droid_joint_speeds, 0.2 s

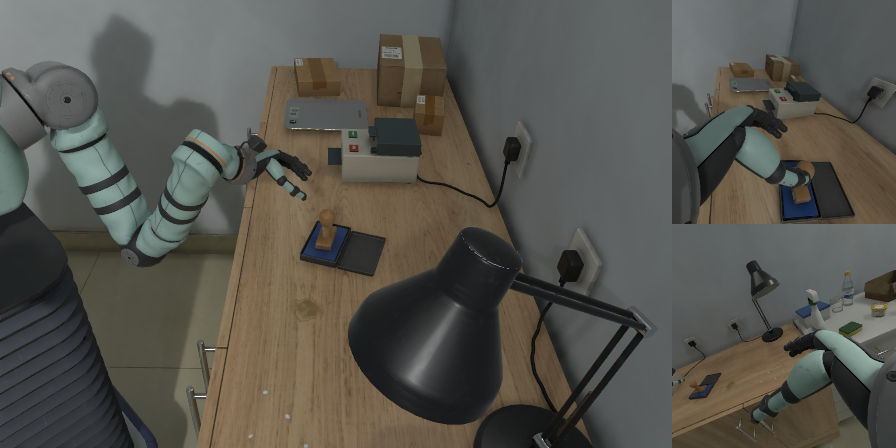R joints 65 60 -31 112 -103 59 -124, 495 -58 292, -24 86 -46, 97 22 -9, 81, tips 13 -10 103, 18 89 104, 3 90 105. L joints 23 7 27 135 -3 -133 145, 366 505 144, 62 51 -59, 67 -74 7, 61, tips 12 -3 104, 18 -76 105, 4 -76 105. Torso joints 235. Camera 962 -52 711, -53 57 -63, 71 70 4

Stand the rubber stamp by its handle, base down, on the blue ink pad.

[0.00, 0.00, 0.00, 0.00, 0.00, 0.00, 0.00, 0.00, 0.000, 0.000, 0.000, 0.000, 0.000, 0.000, 0.000, 0.000, 0.000, 0.47, 0.00, 0.10, 0.32, 0.02, -0.52, -0.35, 0.22, 0.000, 0.000, 0.000, 0.000, 0.000, 0.000, 0.000, 0.000, 0.000, 0.002]
